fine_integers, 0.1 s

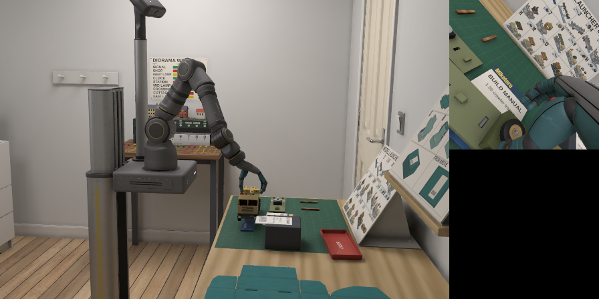R 434 -173 117, 1 1 -100, 100 4 1, 56, tips 12 5 104, 18 74 105, 3 73 105. Base. Camera 529 -1930 566, -11 98 -17, 99 11 1
43359,-17332,11661,21716,22690,137,5592,1236,509,10437,1756,7422,10530,323,7301,10478,0,0,0

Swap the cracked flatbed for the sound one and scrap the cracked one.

45365,-12810,12920,21861,22541,128,4978,1236,843,10436,1758,7221,10564,320,7101,10501,-8,15,0
